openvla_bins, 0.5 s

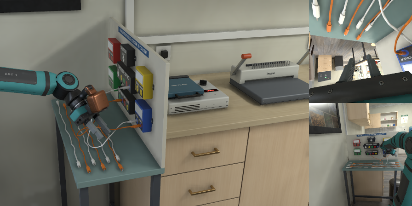R -182 108 1427, 64 76 -10, 51 -33 79, 33. Base. Camera 797, 3 -92 -40

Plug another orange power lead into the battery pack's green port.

152 166 147 126 171 146 76 128 128 128
